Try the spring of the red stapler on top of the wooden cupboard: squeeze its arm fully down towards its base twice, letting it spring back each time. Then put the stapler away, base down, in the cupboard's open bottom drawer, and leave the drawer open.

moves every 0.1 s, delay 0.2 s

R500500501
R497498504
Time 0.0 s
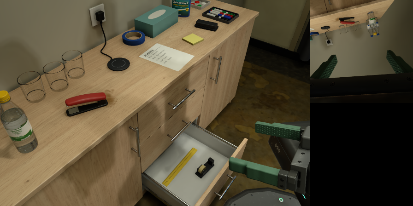C542 R539592325422531554440485421110e598487313

R492495509
R483492519497502500500
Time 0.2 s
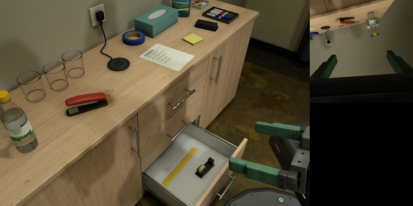C542 R539592325422531554440485421110e598487313

R473490530494504501500
R468491537491506502500
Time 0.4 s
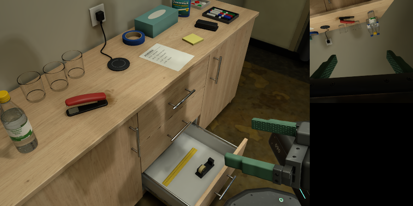C542 R537591327422531554440484422110e597486315

R469493537487508502500
R471496535485509502500
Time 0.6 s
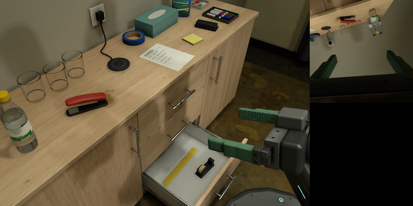C542 R530589334424533555437480425110e595484323

R473498533484509503500
R474501531484510503500
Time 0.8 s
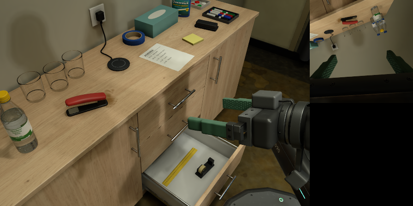C542 R524587342427538556433472432110e594483331

R475502530484510502500
R475503529484510502500
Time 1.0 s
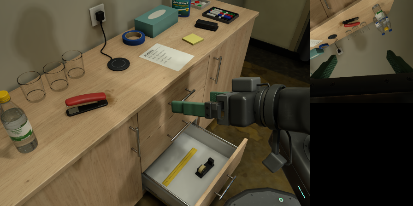C542 R518587349430543557429463440110e594482337

R475504530484510503500
R475505529484510503500
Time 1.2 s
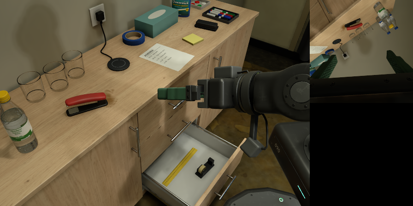C542 R513588355434549556425456450110e594482340

R475506529484510502500
R475507529484510502500
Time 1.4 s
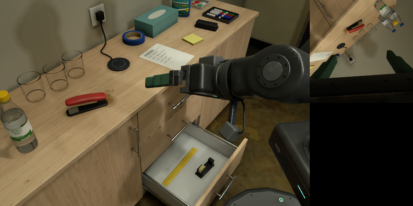C542 R507589361437554555423449462110e592482343

R475508529484510502500
R476509528485510503500
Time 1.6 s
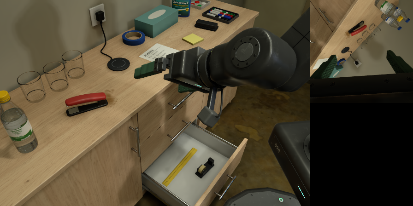C542 R502590368440560553421444474110e590482345

R476510528485510503500
R476511528485510502500
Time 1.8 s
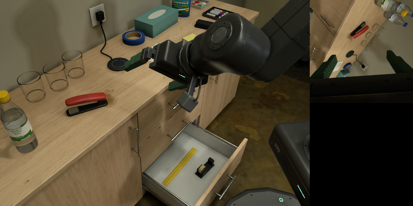C542 R496592374443565550421441487110e586483347

R476511527484510502500
R476512526484510502500
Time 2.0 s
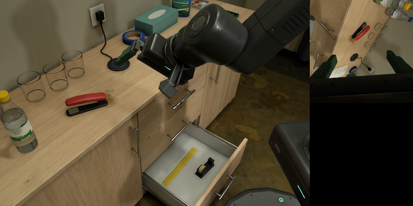C542 R491595380445570547421438500110e582484350

R475513526485510503500
R475513525485510503500
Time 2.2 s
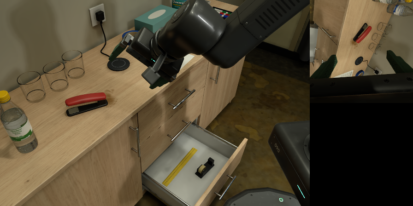C542 R486597386448574542423438513110e577486352

R476514526485510502460
R476514525484510502460
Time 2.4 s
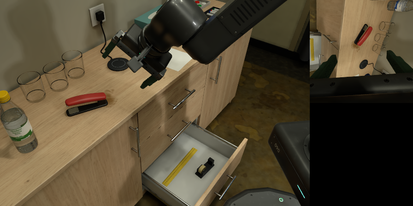C542 R480600391449578537425439526110e571488355

R477516525484511502460
R477516523485511502500
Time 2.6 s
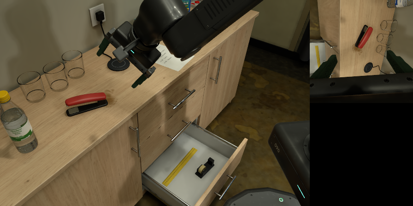C542 R475604397450581532428441538110e566491357

R476517522485510502460
R476518522484510502460
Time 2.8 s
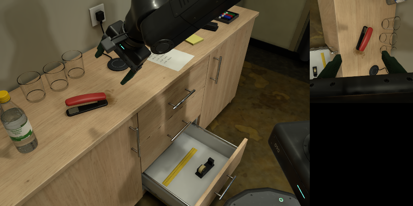C542 R469607402451583526433445550078e560494359

R476519521484510502460
R476520520484510503470
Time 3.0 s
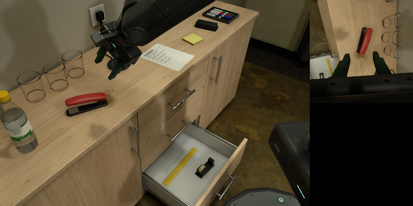C542 R464611407452585520438451561039e554498363

R476520519484510503500
R475523520484510502500
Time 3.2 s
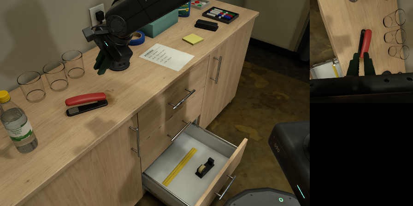C542 R459615412452587513443458570000e548502367

R473526520485510502500
R472529519487509502500
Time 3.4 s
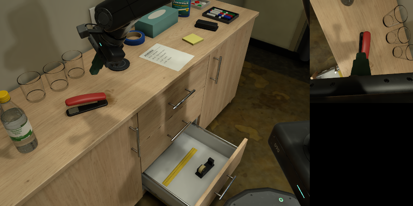C542 R453620416451587506449465579000e543508372

R471531518490507502500
R476528514493504501500
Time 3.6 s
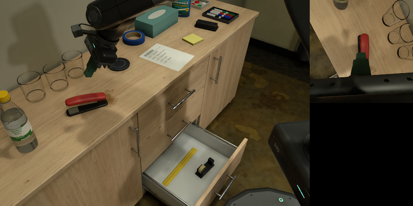C542 R447626421450587501456474586000e538515378

R484521509497502501500
R492510504
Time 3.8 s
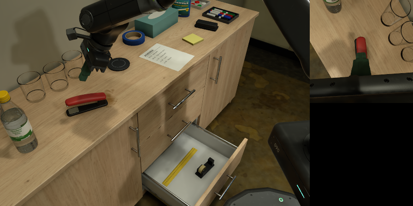C542 R441633425449586497460480589000e532523382

R498503501
hold
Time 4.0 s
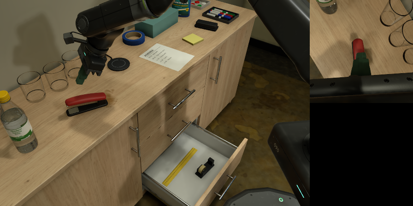C542 R438637426449586496461481590000e529529385

hold
hold
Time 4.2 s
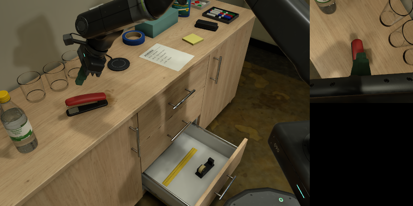C542 R437638426449586496461481590000e528530385

hold
hold
R501497498
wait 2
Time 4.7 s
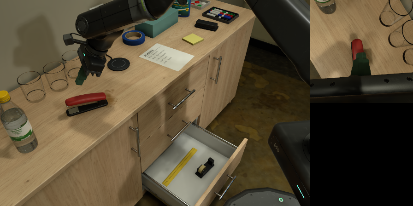C542 R437638426449586496461481590000e528530385

hold
R494503498
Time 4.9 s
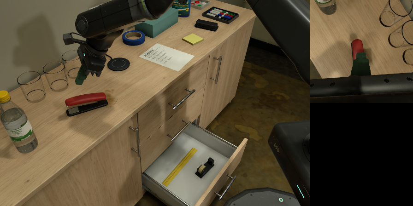C542 R437637426449586496461481590000e528530385

R486507496
R476516493
R471524492500499500500
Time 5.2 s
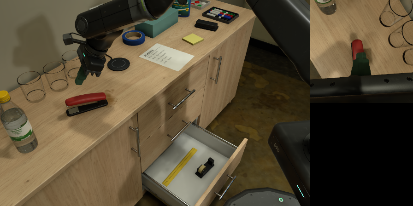C542 R436638426449586496461481590000e528531385

R478529494
R489529497
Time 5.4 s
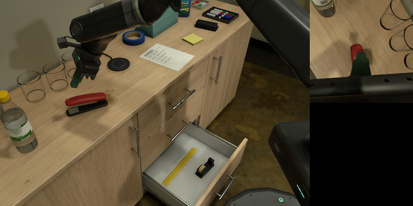C542 R431641425449586496461481590000e524536385

R496526498
R498524498
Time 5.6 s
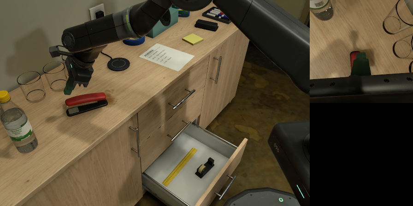C542 R426648423449586495460481590000e520543384

R498524498
R499524499
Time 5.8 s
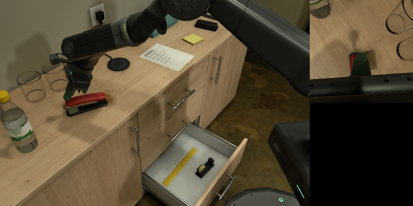C542 R425653423449586496460481590000e518547385

R500519499
hold
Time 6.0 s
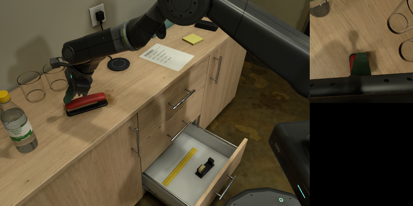C542 R424656423448585496460480590000e517550385

hold
R502519498
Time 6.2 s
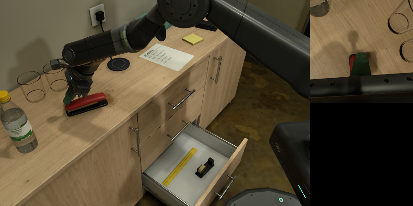C542 R424656423448585496460480590000e517551385

R505519498
hold
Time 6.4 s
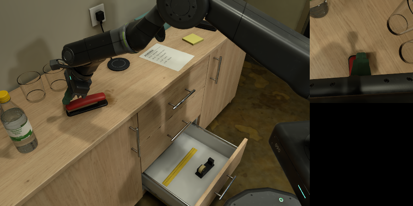C542 R422656423447585496461479590000e517552385

hold
R507519498
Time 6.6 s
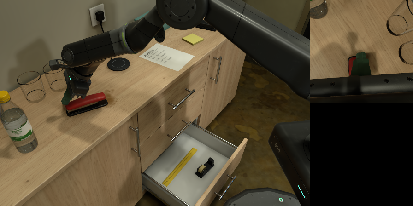C542 R422657423446584496461479590000e517552385

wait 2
R507521498
R506522497
hold
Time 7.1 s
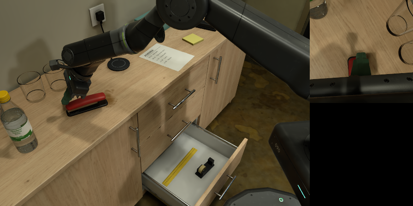C542 R422657423446584496461479590000e517552385

R500500500500500500510
R500500500500500500505
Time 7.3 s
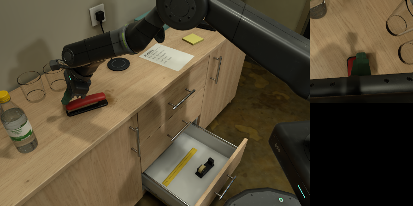C542 R422657424446584497461478590000e517552385

R500502500
hold
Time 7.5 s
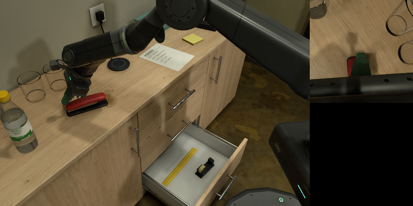C542 R422656424445584497461478590000e517552385

hold
hold
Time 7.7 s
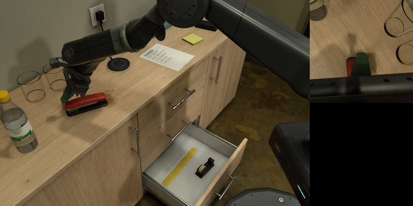C542 R421655424445583497461478590000e517551385

hold
hold
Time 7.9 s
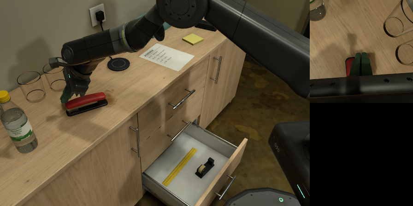C542 R421655424445583497461478590000e517551385

hold
R502502498
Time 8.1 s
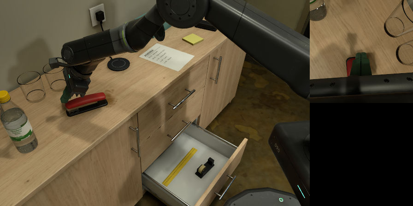C542 R421655424445583497461478590000e517551385

R503497498500500498500
R505492498501501495500
R507489498502501491500
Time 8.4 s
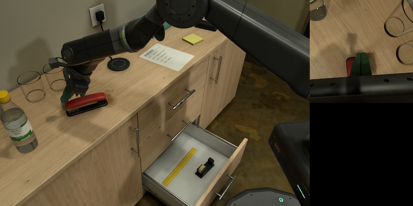C542 R421655424445584497461478590000e517551385

R509489496502501489500
R510489497502502488500
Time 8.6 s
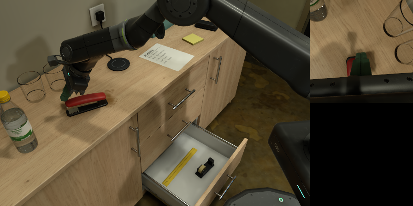C542 R422653424447585498461479590000e518549384

R509491497502501491500
R508496497502501495500
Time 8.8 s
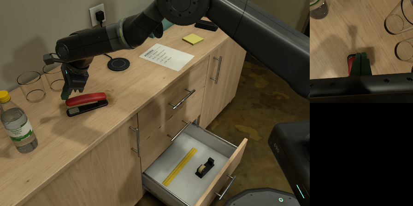C542 R423651423455589499460481590000e517548383

hold
R502499499500500499500
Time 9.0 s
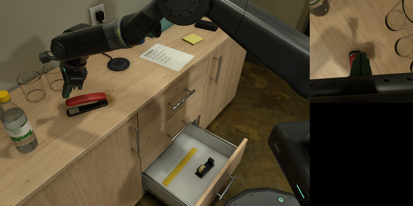C542 R425649423461592501460482590000e517548381

hold
hold
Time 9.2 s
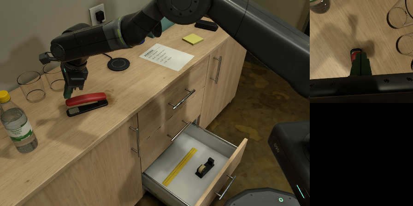C542 R426649423463593502460482590000e517547381

hold
hold
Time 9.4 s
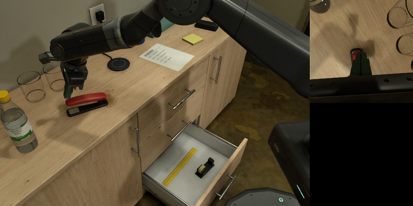C542 R426649423463593502460483590000e517547381

R502501500501499501500
R502504501501498502500
R500510501501499502500
